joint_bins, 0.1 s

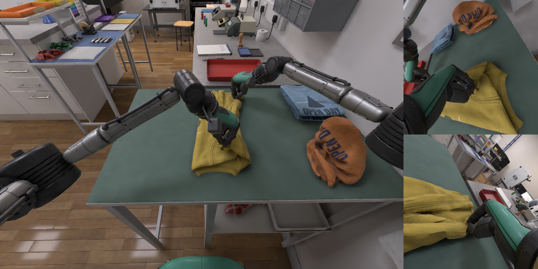R joints 82 31 -79 57 90 -43 -22, 704 -147 927, 15 3 -99, 75 65 14, 0, tips 11 46 122, 17 56 126, 4 56 127, -13 48 122, -27 50 110. L joints 61 22 -60 102 62 -77 -2, 445 -61 940, -2 8 -100, -35 93 8, 0, tips 16 -52 119, 21 -57 125, 4 -54 125, -12 -51 122, -27 -53 109. Torso joints 272. Base. Head 0 42. Camera 125 0 1325, 68 0 -74, 0 -100 0

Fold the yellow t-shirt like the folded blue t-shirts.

128 128 128 128 128 128 128 0 128 128 128 128 128 128 128 128 128 128 128 128 128 128 128 128 128 128 128 128 128 128 0 128 128 128 128 128 128 128 128 128 128 128 128 128 128 128 128 128 128 128 128 128
